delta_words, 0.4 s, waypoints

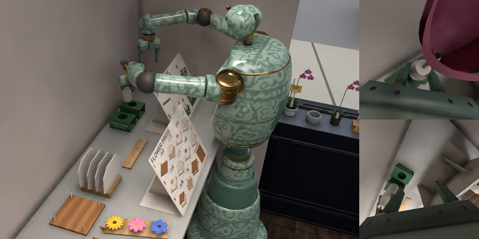R -116 1026 1919, 3 99 -12, 88 3 48, 80. L -221 1103 1784, -27 77 57, 90 -1 44, 43. Base. Camera 1303, 3 59 81, 100 -4 0

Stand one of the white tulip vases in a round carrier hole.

R right 0 L right 22 down 41 away 50 cw 17 close 6 B500500500
